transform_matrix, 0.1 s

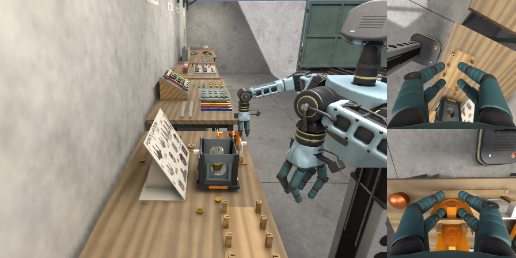R 322 -516 95, -5 0 -100, 0 100 0, 23, tips 19 -19 131, 19 20 131, -19 20 131, -19 -20 131. L 325 291 296, 0 0 -100, 93 37 0, 22, tips 19 19 131, 19 -19 131, -19 -19 131, -19 19 131. Base. Camera 569 807 676, 2 -92 -39, -100 -3 0
right matrix: -0.999 0.005 -0.048 0.322 0.005 1.000 -0.002 -0.516 0.048 -0.002 -0.999 0.095; gripper: 0.023; thumb: 0.019 -0.019 0.131; index: 0.019 0.020 0.131; middle: -0.019 0.020 0.131; ring: -0.019 -0.020 0.131
left matrix: -0.373 0.928 -0.004 0.325 0.928 0.373 0.002 0.291 0.003 -0.003 -1.000 0.296; gripper: 0.022; thumb: 0.019 0.019 0.131; index: 0.019 -0.019 0.131; middle: -0.019 -0.019 0.131; ring: -0.019 0.019 0.131
base: 0.000 0.000 0.000

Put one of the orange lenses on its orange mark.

right gripper: 0.015; thumb: 0.019 -0.015 0.131; index: 0.019 0.014 0.131; middle: -0.019 0.015 0.131; ring: -0.019 -0.015 0.131
left matrix: -0.373 0.928 -0.004 0.325 0.928 0.373 0.000 0.291 0.002 -0.003 -1.000 0.296; middle: -0.019 -0.020 0.131; ring: -0.019 0.020 0.131
